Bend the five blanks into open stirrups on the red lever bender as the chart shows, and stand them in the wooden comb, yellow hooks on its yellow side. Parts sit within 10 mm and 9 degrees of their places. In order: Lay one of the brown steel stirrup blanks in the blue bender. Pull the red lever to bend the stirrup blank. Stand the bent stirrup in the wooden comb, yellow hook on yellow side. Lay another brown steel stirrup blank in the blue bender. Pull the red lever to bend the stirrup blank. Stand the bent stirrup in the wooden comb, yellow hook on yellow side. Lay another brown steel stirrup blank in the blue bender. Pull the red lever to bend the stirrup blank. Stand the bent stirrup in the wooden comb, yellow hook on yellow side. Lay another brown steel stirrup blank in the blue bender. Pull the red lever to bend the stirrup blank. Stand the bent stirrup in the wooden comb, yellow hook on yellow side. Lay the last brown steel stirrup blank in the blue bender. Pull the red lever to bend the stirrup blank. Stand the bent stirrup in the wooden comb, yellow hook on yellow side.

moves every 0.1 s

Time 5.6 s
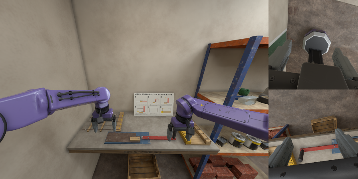C521 R564609340500600500400500498094e611550272 L462602349500600500600500502094e436526266 E499521

B558496424
B555496426
B550497433
B544497442
B537498451
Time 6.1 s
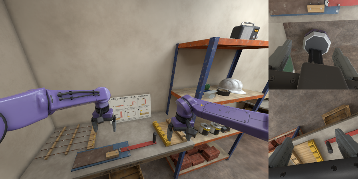C521 R563610340500600500400500498094e611550271 L462602348500600500600500502094e436526267 E499521

L499498497 B529498462
R498499498 B520499475
L498499497 B510499487
R497498498 L497499496 B506499499
B512499507
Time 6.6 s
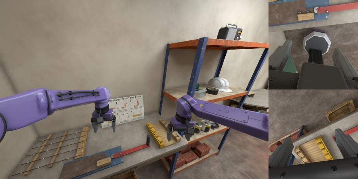C521 R563609341500600500400500498094e612550272 L461602349500600500600500502094e437526271 E499521

B524500515
B536500524
L499504509 B547501532
R498503507 L498503507 B555501537
Re497496500 L497501503 B561502541
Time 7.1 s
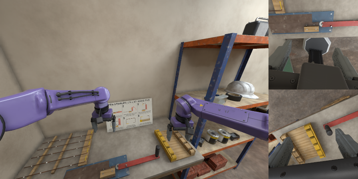C521 R563610341500600500400500498094e611550272 L461602348500600500600500502094e436526271 E499521

B565502544
B567503545
B565503543
B561503540
R500500500 B556502535
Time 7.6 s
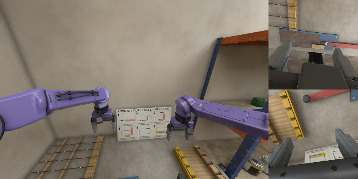C521 R563610340500600500400500498094e612549267 L461602348500600500600500502094e437526268 E499521

B547502530
B537501523
B525501515
R502498495e503504500 L502498496 B513501507
L502498496
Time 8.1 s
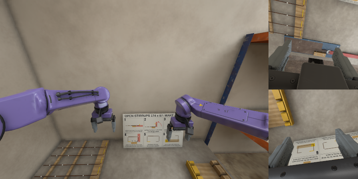C521 R563610340500600499400500498094e612549271 L461602348500600499600500502094e437526270 E499521

hold
hold
hold
hold
hold
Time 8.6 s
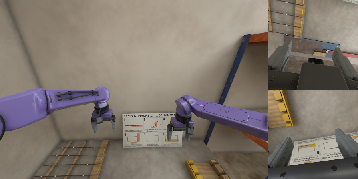C521 R563609340500600500400500498094e612550272 L461602348500600500600500502094e437526271 E499521

hold
R500499499
hold
hold
hold
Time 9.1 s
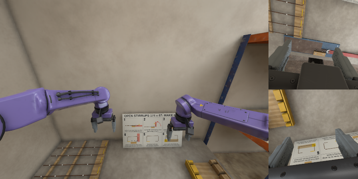C521 R563609341500600500400500498094e612550272 L461602349500600500600500502094e437526271 E499521

B500500500 E500504
E501524
E502555
E504587
E504606
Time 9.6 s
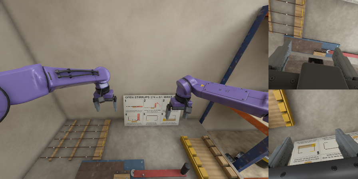C534 R564604341500600500400500500094e612544272 L463596350500600500600500501094e437521273 E499534

E504606
E503585
E502552
hold
hold
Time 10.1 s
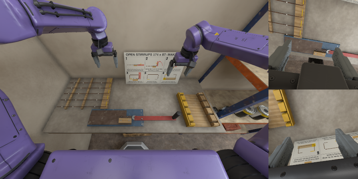C555 R566596344500600500400500501094e613537274 L465588355500600500600500499094e438513278 E500555

hold
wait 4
R500501502502500500500
R500504508505500499500
R499508515511499498500e504507501
R497510524518499497500e507512502
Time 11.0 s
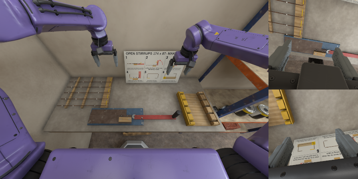C555 R566597346501600504400501501094e613537274 L465588355500600500600500499094e438513278 E500555

R493510533525498498500e510517502
R487506541531497500500e512520501
R478499546538495504500e513523500
R467488546543492508500e515526498
R454475542547489514500e517528495
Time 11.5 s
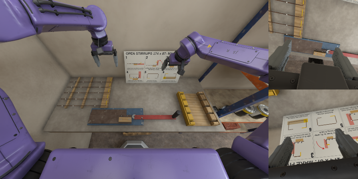C555 R561599361500590544400501497094e618545275 L465588355500600500600500499094e438513278 E500555

R445462532549485520500e519532492
R445454518548483525500e523537486
R462457503543482529500e528541474
R492473491535485529500
R524496482525490527500
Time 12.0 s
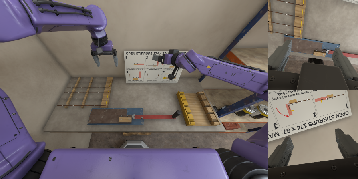C555 R545585369466544583406480473094e627558268 L465588355500600500600500499094e438513278 E500555

R544515474516494524500
R551527467510495520500
R548533459506495517500
R542535454503494514500
R534535450500494511500
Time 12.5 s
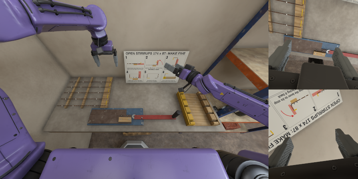C555 R562594357451519585417461461094e636574241 L465588355500600500600500499094e438513278 E500555

R527532450498494508500
R521529452497494506500
R516526458497494505500e493505452
R511521464497495503500e492504463
R507516473497496502500
